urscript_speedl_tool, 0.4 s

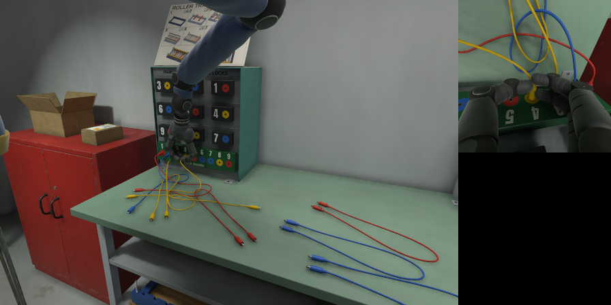R -206 386 1082, -11 96 25, -90 -20 39, 0, tips 0 -14 160, 15 3 160, -15 11 161. Base. Camera 464, 0 31 95, 100 -1 0

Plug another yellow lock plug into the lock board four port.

speedl(in_tool([0.016, -0.001, 0.003, 0.00, 0.00, 0.00]), a=5)
rq_move(222)
set_thumb([0.000, -0.060, 0.021])
set_index([0.000, 0.067, 0.015])
set_middle([0.000, 0.056, 0.016])
set_base([0.000, 0.000, 0.000])
